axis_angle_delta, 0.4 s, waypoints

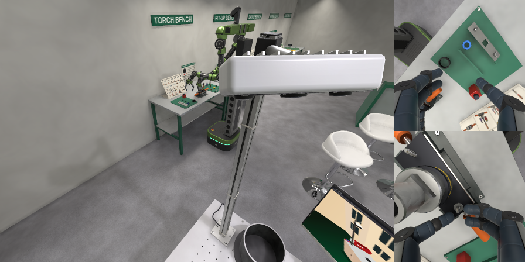R 441 150 864, 0 0 -100, -86 52 -1, 16, tips 0 -17 130, 12 16 131, -12 16 131. L 411 403 975, 0 0 -100, 76 65 0, 62, tips 0 40 146, 12 -39 147, -12 -39 147. Base. Camera -1057 2017 1866, 51 -62 -59, -77 -64 1

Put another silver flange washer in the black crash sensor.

right position: -0.6 -2.3 8.9; rotation: 0.22 0.29 -0.93 0.6; gripper: 1.4; thumb: 0.0 0.1 0.0; index: 0.0 0.0 0.0; middle: 0.0 -0.1 0.0
left position: 0.0 0.0 0.0; rotation: 0.99 0.14 -0.03 0.1; gripper: 6.2; thumb: 0.0 0.0 0.0; index: 0.0 0.0 0.0; middle: 0.0 0.0 0.0
base: 0.0 0.0 0.0
